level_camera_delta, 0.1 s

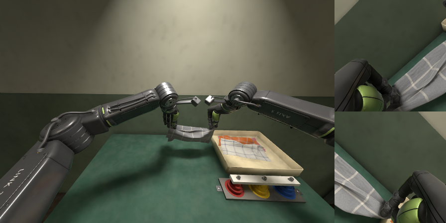R 215 304 459, -2 100 0, -14 -1 99, 0, tips 11 53 117, 20 39 121, 4 62 124, -12 47 121, -28 87 110. L 33 308 462, 2 100 0, -18 0 -98, 0, tips 12 -53 120, 21 -45 124, 3 -61 125, -13 -49 121, -28 -51 109. Base. Camera 1305, 0 44 90, 100 0 0

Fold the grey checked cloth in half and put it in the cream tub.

R501500500t508517490i498488493m501492497r500501501l500501500 L501500500t508472483i497517491m502512495r500500500l500500500 B498445502
